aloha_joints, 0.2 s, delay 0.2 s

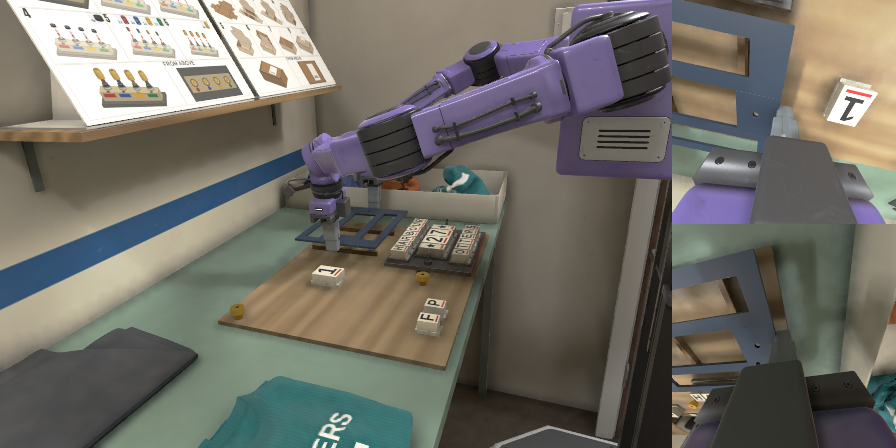R joints 92 32 57 72 -53 -67 50, 584 -206 57, 0 10 -100, 4 -99 -10, 0. L joints 71 22 92 70 -75 -89 -103, 572 81 58, 0 -9 -100, -4 99 -9, 0. Torso joints 793. Base. Camera 118 952 452, 43 -84 -33, -90 -44 -5
[1.237, 0.386, 1.599, 1.218, -1.315, -1.548, -1.806, 0.00, 1.614, 0.552, 0.990, 1.259, -0.927, -1.174, 0.868, 0.00, 0.793, 0.000, 0.000, 0.000]

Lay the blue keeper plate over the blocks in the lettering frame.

[1.237, 0.526, 1.568, 1.542, -1.353, -1.551, -1.613, 0.00, 1.728, 0.699, 0.910, 1.590, -1.052, -1.101, 1.019, 0.00, 0.793, 0.000, 0.000, 0.000]
